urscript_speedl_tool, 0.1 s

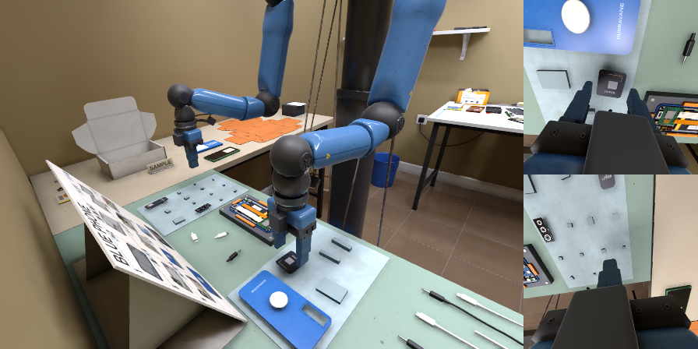R -253 351 791, 0 100 0, -71 0 70, 0. L 41 404 422, 0 100 0, -63 0 78, 59. Base. Camera 1252, -3 46 89, 100 6 0

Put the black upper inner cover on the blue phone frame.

speedl(in_tool([0.000, 0.000, 0.000, 0.00, 0.00, 0.00]), a=5) # right
rq_move(255) # right
speedl(in_tool([0.001, 0.000, 0.045, 0.00, 0.00, 0.00]), a=5) # left
rq_move(95) # left
set_base([0.000, 0.000, 0.00])
